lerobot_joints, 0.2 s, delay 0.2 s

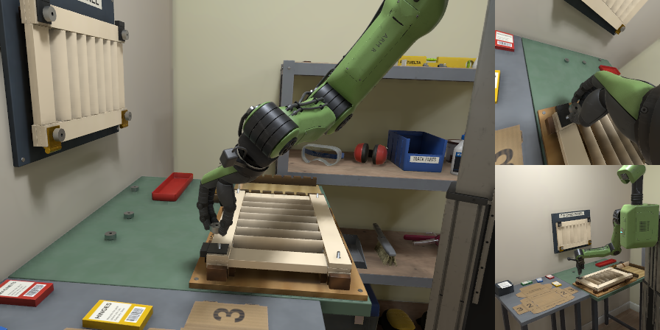R joints -8 38 102 -105 107, 330 -469 92, 0 -3 -100, -26 -96 3, 18, tips 16 30 124, 24 63 125, 6 62 125, -10 43 56. Torso joints 859. Base. Camera 853 -72 364, -82 -53 -23, -55 84 4
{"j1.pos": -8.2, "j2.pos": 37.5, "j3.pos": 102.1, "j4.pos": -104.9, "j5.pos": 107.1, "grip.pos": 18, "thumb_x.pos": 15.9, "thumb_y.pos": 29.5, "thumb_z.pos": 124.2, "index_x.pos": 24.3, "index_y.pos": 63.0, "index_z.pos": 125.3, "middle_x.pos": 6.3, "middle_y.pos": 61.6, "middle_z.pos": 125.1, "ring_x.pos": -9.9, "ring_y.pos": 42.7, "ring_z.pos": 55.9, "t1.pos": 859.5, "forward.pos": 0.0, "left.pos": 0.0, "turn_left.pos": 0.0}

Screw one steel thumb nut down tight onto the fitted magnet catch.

{"j1.pos": -8.7, "j2.pos": 36.9, "j3.pos": 102.6, "j4.pos": -105.1, "j5.pos": 107.3, "grip.pos": 3, "thumb_x.pos": 16.9, "thumb_y.pos": 39.7, "thumb_z.pos": 121.4, "index_x.pos": 23.0, "index_y.pos": 56.0, "index_z.pos": 123.3, "middle_x.pos": 6.1, "middle_y.pos": 58.7, "middle_z.pos": 123.8, "ring_x.pos": -9.9, "ring_y.pos": 42.7, "ring_z.pos": 55.8, "t1.pos": 859.5, "forward.pos": 0.1, "left.pos": 0.0, "turn_left.pos": 0.0}
